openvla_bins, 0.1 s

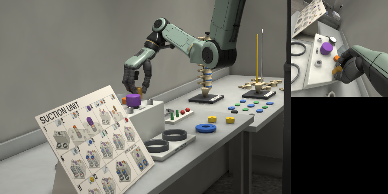R -25 -29 1903, 2 98 20, -90 11 -43, 20, tips 19 36 149, 31 75 150, 9 75 150, -13 49 80. Base. Camera 568, -4 -98 -22

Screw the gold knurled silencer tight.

128 128 128 129 160 135 6 128 128 128 128 128 128 128 128 128 128 128 127 128 128 128
